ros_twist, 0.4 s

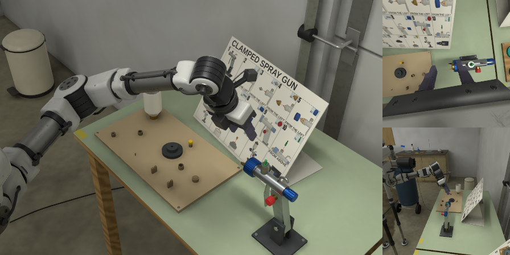R 766 -313 260, 41 -20 -89, -18 -97 14, 48. Base. Camera -36 -702 1030, 63 42 -65, 55 -83 -1

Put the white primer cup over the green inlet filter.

twist: {linear: {x: 0.096, y: 0.219, z: 0.003}, angular: {x: -0.50, y: 0.30, z: 1.45}}
gripper: {position: 0.060}
cmd_vel: {linear: {x: 0.000, y: 0.000}, angular: {z: 0.000}}
